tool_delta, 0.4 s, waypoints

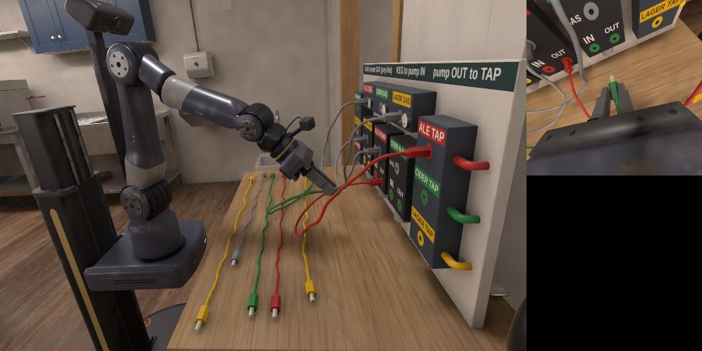R 125 267 621, 69 71 -16, -23 0 -97, 17. Base. Camera 404, -3 34 94, 99 10 0

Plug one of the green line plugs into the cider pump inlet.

R526474561511500489484 B500500500
